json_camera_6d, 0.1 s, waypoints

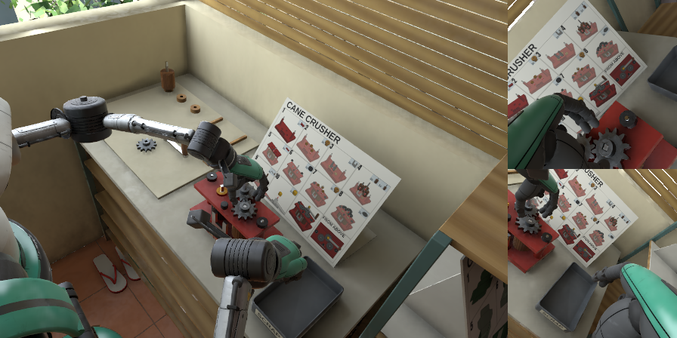R 23 196 649, -10 72 68, 65 -48 60, 96, tips 15 -12 123, 23 106 124, 6 106 125, -10 40 66, -21 39 60. L -19 71 897, -10 73 68, -91 22 -36, 44, tips 15 -18 124, 24 -76 125, 7 -77 125, -10 -40 66, -21 -39 60. Base. Camera 846, 9 -72 -68
{"right": {"position": [0.023, 0.196, 0.649], "rotation": [-0.756, -0.502, 0.420, 0.647, -0.476, 0.596], "gripper": 0.096, "thumb": [0.015, -0.012, 0.123], "index": [0.023, 0.106, 0.124], "middle": [0.006, 0.106, 0.125], "ring": [-0.010, 0.040, 0.066], "little": [-0.021, 0.039, 0.060]}, "left": {"position": [-0.019, 0.071, 0.897], "rotation": [0.410, 0.652, -0.638, -0.907, 0.218, -0.361], "gripper": 0.044, "thumb": [0.015, -0.018, 0.124], "index": [0.024, -0.076, 0.125], "middle": [0.007, -0.077, 0.125], "ring": [-0.010, -0.040, 0.066], "little": [-0.021, -0.039, 0.060]}, "base": [0.000, 0.000, 0.000]}

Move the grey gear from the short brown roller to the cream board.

{"right": {"position": [0.023, 0.195, 0.650], "rotation": [-0.749, -0.510, 0.424, 0.655, -0.471, 0.591], "gripper": 0.096, "thumb": [0.015, -0.012, 0.123], "index": [0.023, 0.106, 0.124], "middle": [0.006, 0.106, 0.125], "ring": [-0.010, 0.040, 0.066], "little": [-0.021, 0.039, 0.060]}, "left": {"position": [-0.020, 0.078, 0.904], "rotation": [0.411, 0.651, -0.638, -0.907, 0.218, -0.361], "gripper": 0.035, "thumb": [0.015, -0.023, 0.124], "index": [0.024, -0.071, 0.125], "middle": [0.007, -0.072, 0.125], "ring": [-0.010, -0.040, 0.065], "little": [-0.021, -0.039, 0.060]}, "base": [0.000, 0.000, 0.000]}
